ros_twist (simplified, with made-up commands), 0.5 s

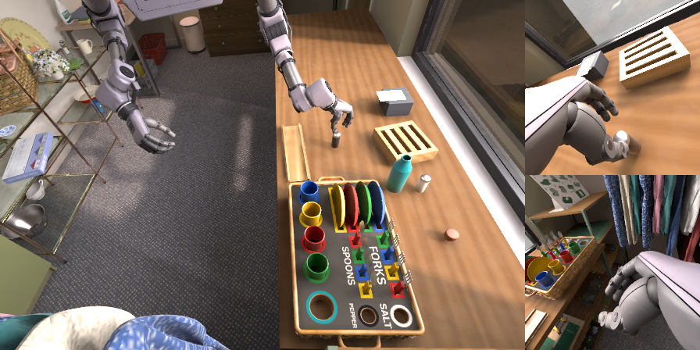R 176 -156 273, 9 72 -69, 96 -25 -14, 26, tips 15 26 125, 22 67 125, 5 67 125, -13 68 122, -33 68 109. L 199 468 123, 1 1 -100, 24 -97 -1, 43, tips 15 -18 125, 23 -76 125, 5 -76 125, -11 -40 66, -27 -38 59. Base. Camera 913 -26 851, -63 14 -77, 32 94 -9

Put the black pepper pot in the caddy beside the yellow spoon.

right_twist: {linear: {x: 0.000, y: 0.000, z: 0.000}, angular: {x: 0.00, y: 0.00, z: 0.00}}
right_gripper: {position: 0.026}
right_thumb: {thumb_x: 0.000, thumb_y: 0.000, thumb_z: 0.000}
right_index: {index_x: 0.000, index_y: 0.000, index_z: 0.000}
right_middle: {middle_x: 0.000, middle_y: 0.000, middle_z: 0.000}
right_ring: {ring_x: 0.000, ring_y: 0.000, ring_z: 0.000}
right_little: {little_x: 0.000, little_y: 0.000, little_z: 0.000}
left_twist: {linear: {x: -0.028, y: 0.003, z: -0.013}, angular: {x: -0.02, y: 0.01, z: 0.05}}
left_gripper: {position: 0.043}
left_thumb: {thumb_x: 0.000, thumb_y: 0.000, thumb_z: 0.000}
left_index: {index_x: 0.000, index_y: 0.000, index_z: 0.000}
left_middle: {middle_x: 0.000, middle_y: 0.000, middle_z: 0.000}
left_ring: {ring_x: 0.000, ring_y: 0.000, ring_z: 0.000}
left_little: {little_x: 0.000, little_y: 0.000, little_z: 0.000}
cmd_vel: {linear: {x: 0.000, y: 0.000}, angular: {z: 0.000}}
